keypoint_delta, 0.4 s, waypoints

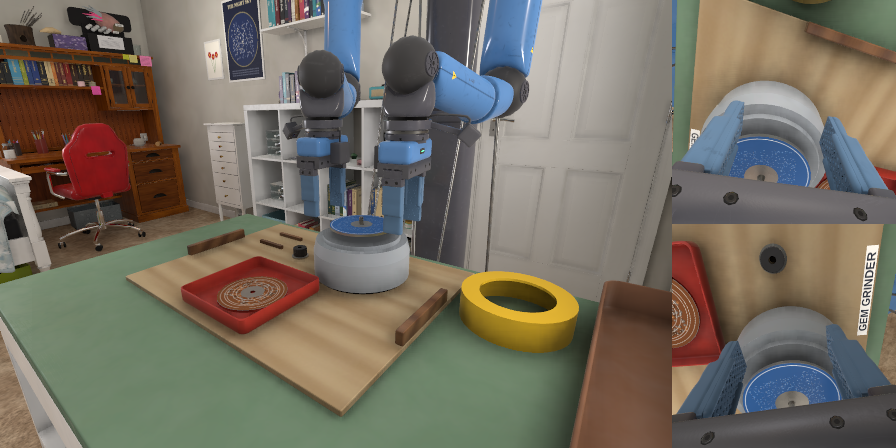R -24 168 643, 0 100 0, 55 0 84, 72. L 103 168 541, 0 100 0, -54 0 -84, 69. Base. Camera 295, -1 31 95, 100 2 0

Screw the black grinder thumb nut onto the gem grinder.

R451538532537500516467500486 L566497443539500509462499490 B500500500
